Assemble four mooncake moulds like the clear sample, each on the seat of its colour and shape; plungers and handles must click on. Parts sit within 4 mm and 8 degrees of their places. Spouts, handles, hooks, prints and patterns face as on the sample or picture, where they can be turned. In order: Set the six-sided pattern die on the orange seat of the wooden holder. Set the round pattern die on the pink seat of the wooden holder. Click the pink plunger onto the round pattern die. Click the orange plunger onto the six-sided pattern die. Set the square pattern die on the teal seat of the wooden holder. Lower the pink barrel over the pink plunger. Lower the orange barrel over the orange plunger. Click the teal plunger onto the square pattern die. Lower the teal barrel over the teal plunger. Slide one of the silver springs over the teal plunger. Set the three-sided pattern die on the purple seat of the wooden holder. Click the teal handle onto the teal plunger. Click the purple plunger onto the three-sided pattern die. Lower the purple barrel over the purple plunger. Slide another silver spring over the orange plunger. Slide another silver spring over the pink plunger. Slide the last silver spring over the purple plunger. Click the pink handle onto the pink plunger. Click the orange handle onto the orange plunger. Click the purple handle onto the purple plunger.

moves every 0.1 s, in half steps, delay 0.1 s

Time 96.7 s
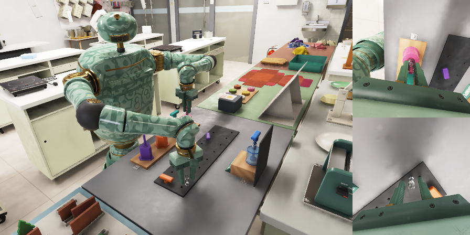C528 R504648405499600499413499451030e436573398 L509632516500600501578501437029e544581579

R498498502
R498496502 L500496500
R498484500 L500482502
R496472503e496476499 L500464500
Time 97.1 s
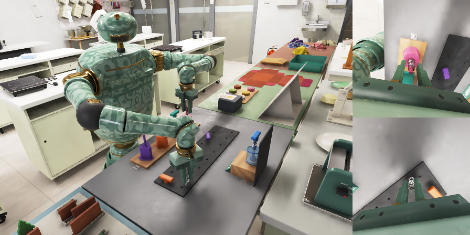C528 R504648405499600499413499451015e436573398 L509632516500600501578501437030e544581578

R484456515 L499444496
R469446530 L499436486500498500509
R455440543 L506450454500492500500e505466450
R446440550 L510472421500484500500e506480420
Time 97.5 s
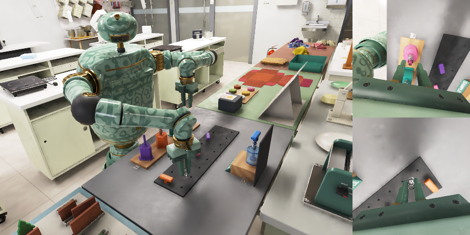C528 R501640408500600499413499451015e433567397 L509622515500600501578501438034e544574577

R441442555 L514498400500476500500e503496406
R437446558 L515514394500472500500e499506405
R436446562 L515526394498468498500e494516410
R434450563 L516532396498468498500e489522415
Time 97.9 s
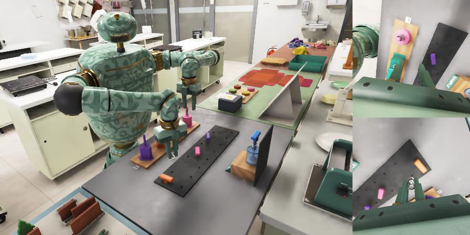C528 R490628419500600498413500451015e424557394 L512620496499600502587501450039e545572559

R434452563 L516538398498468498500e483526418
R434454563 L514544398498468500500e477528417
R432458565 L514548400498468500500e471532420
R432462565 L513552402498468498500e466536423
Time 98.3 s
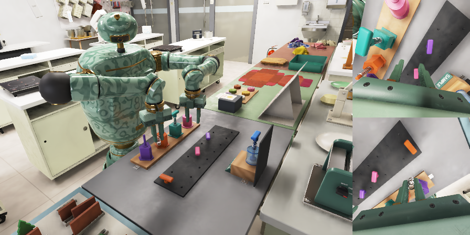C528 R477618432500600499413500451015e417549395 L515628474500600502596501471039e541576541

R436474562 L512560410498470498500
R441486555 L510564423498474498500
R460502540 L509556450498484498500
R478512522 L505542473
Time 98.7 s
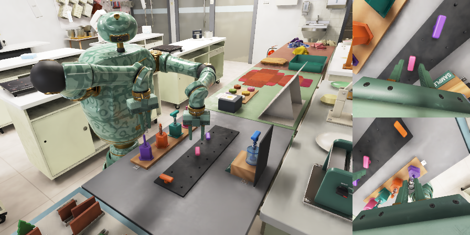C528 R464613445500600498413499451015e413542396 L518640456500600502600501492039e534583525

R492512510 L503522491498498498500
L500508498
hold
hold
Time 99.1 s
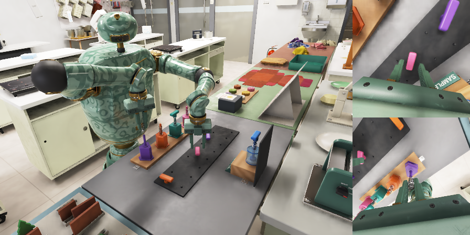C528 R461615448500600499413499451015e414543396 L518645452500600501600500495039e531587523

R500510500 L500508500
R500522500 L500516500
R500530500 L500520502
R500530500 L498520502
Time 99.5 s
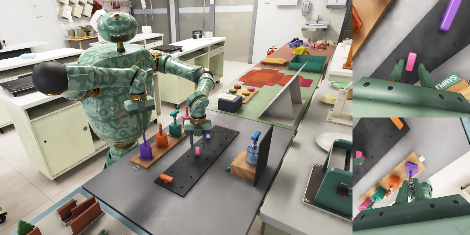C528 R461617447500600499413499451015e415544396 L518647452500600501600500495039e531588523

R500540500 L498520500
R500550500 L500516500
R498548502 L500510500
R498536502 L500506500
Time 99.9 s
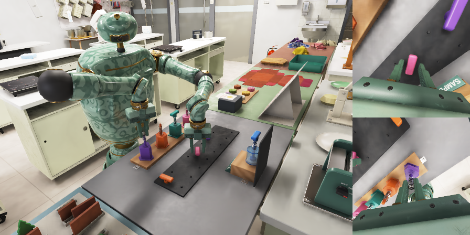C528 R461626447500600499413499451015e418549394 L518651452500600501600500495039e531591523

R498522502
R500512500
hold
hold
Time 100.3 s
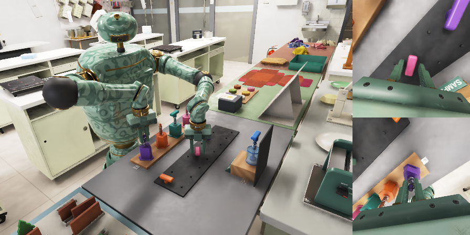C528 R461631447500600499413499451015e420553394 L518652452500600501600500495039e530591523

hold
R498500500500500500514 L498498502500500500461
hold
hold
L500500500
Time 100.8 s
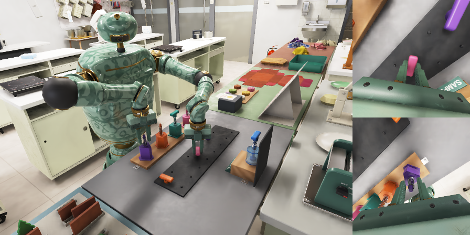C528 R461632447500600499413499451029e419553394 L518652453500600501600500495020e531591523

R500492502 L500492500
R500478500 L498478500
R508468486500496500510 L498462513500502500500
R522466466500490500500 L494448536500508500500
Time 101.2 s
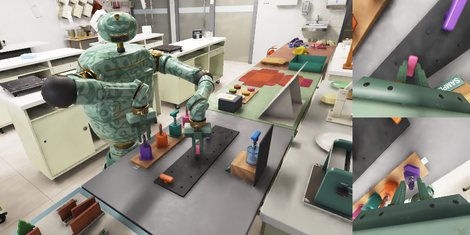C528 R461629447500600499413499451029e419552394 L518649453500600501600500495020e531590523

R538474442500482500500 L492442558500514500500
R549486424500474500500 L489440575500520500500
R554500415500468500500e486520490 L486442582502522502500
R555512413500466500500 L485442586502524502500
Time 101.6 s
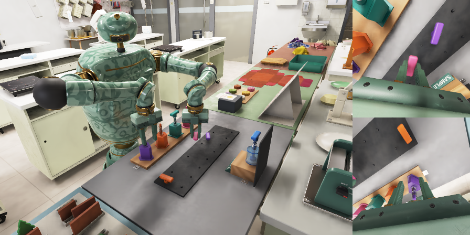C528 R470625434499600500421499439039e414553392 L516637465501600500599499484020e537583532

R553526413498464500500 L486444590502526502500
R551540420498466498500 L486450592502526502500
R546554429498468498500 L486452594502526500500
R536570443498472498500 L485452596502526500500e513472575
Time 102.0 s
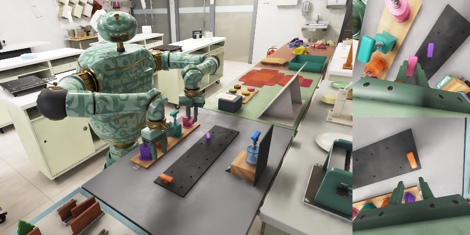C528 R481631417499600500439499421039e415560391 L514626483500600500594500466020e543576547

R524568463498480498500 L484456594502526502500e510476576
R511552482 L485460596502524502500e504476579
R503530495 L485466596502522500500e498478580
R500512502 L484478592502520500500
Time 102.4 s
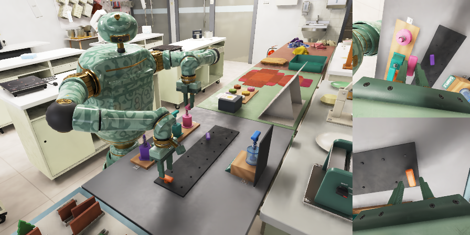C528 R485643410499600499448499414039e418569391 L511617502500600500587500450020e545570564

L487494574502516502500
L492510546
L498514521
L499508506
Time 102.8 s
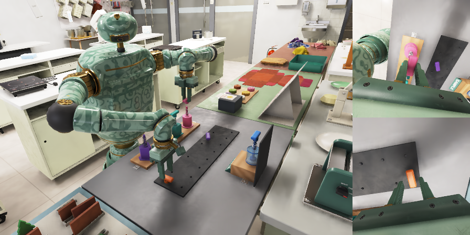C528 R485644410499600499448499414039e419570391 L509617515499600500582501443020e544570577

hold
hold
hold
R498506500 L498512500
R498514500 L498526500498502500500
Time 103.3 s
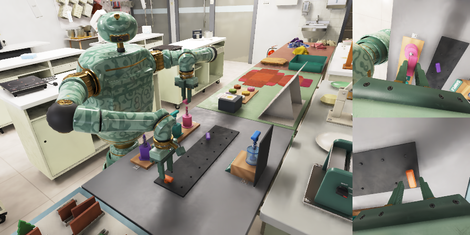C528 R485644410499600499448499415039e419570391 L509617516499600501582501443020e544570578

R500522500 L498530502
R500522500 L498524502
R500518500 L498524500
R500516500 L498526500
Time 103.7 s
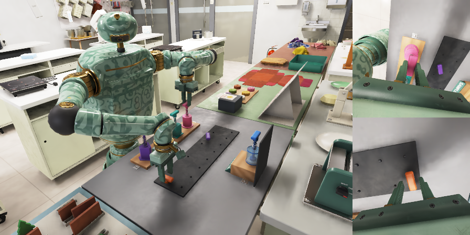C528 R485648410499600499448499415039e419572391 L509623516499600500582501442020e544574579

R500510500 L498528500
R500506500 L500534500
R502504500 L500536500
L500534500
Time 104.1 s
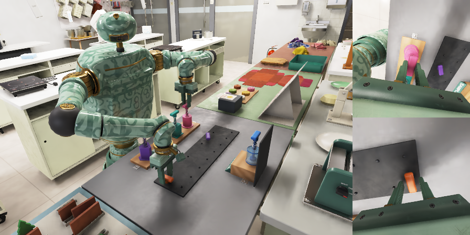C528 R485650410500600499448499415039e419574391 L508624516500600500582500442020e544575579

L500520500
L500506500
L500502500
L498502500
